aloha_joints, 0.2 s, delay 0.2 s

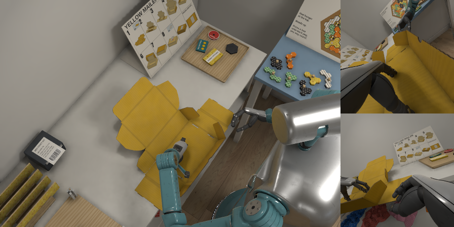R joints -33 39 -9 127 51 -7 43, 325 -163 831, 28 86 -43, 95 -30 2, 17, tips 15 31 125, 21 63 126, 4 63 125. L joints 48 36 -55 100 71 -62 -34, 455 91 815, 2 -2 -100, -20 98 -3, 96, tips 15 11 122, 21 -106 124, 4 -106 125. Torso joints 288. Base. Camera 155 631 2365, 26 -39 -88, -82 -57 1
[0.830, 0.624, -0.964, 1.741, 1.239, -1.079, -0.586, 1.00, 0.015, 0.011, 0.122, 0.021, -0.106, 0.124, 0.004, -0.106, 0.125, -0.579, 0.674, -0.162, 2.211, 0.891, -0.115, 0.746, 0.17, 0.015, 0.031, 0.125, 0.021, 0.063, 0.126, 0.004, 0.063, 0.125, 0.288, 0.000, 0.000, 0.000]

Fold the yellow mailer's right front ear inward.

[0.823, 0.615, -0.976, 1.720, 1.230, -1.076, -0.595, 0.91, 0.015, 0.006, 0.124, 0.022, -0.105, 0.125, 0.003, -0.107, 0.126, -0.318, 0.590, -0.208, 2.304, 0.689, -0.625, 0.861, 0.28, 0.015, 0.027, 0.125, 0.021, 0.067, 0.126, 0.004, 0.066, 0.125, 0.288, 0.000, 0.000, 0.000]
